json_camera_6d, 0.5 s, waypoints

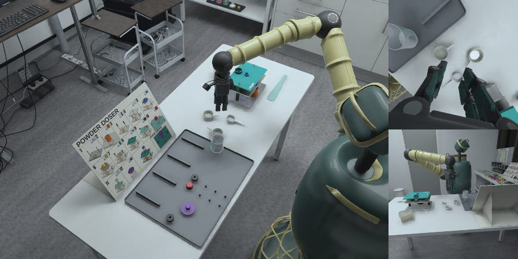R 119 -116 1479, 2 66 75, -9 -74 66, 37. Base. Camera 1185, -1 -67 -75
{"arm": {"position": [0.119, -0.116, 1.479], "rotation": [-0.996, 0.081, -0.046, -0.091, -0.744, 0.662], "gripper": 0.037}, "base": [0.000, 0.000, 0.000]}

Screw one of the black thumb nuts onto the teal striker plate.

{"arm": {"position": [0.047, 0.039, 1.379], "rotation": [-0.872, 0.371, -0.319, -0.489, -0.646, 0.586], "gripper": 0.037}, "base": [0.000, 0.000, 0.000]}
